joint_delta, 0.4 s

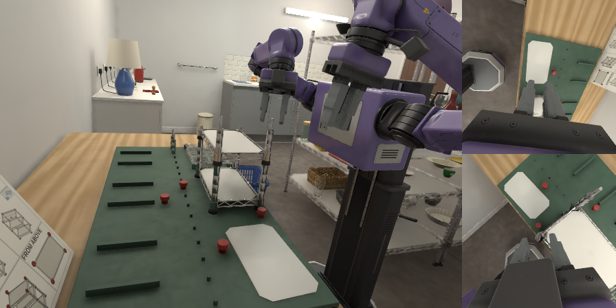R joints 115 7 93 87 -49 -87 48, 451 149 276, 21 37 -91, 87 -50 0, 40. L joints 121 76 95 105 -21 -146 -1, 443 388 323, 21 0 -98, 98 -1 21, 20. Torso joints 673. Base. Camera 771 807 407, -30 -90 -32, -95 28 10

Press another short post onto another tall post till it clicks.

R512603514524580410463500 L499500500500499501500500
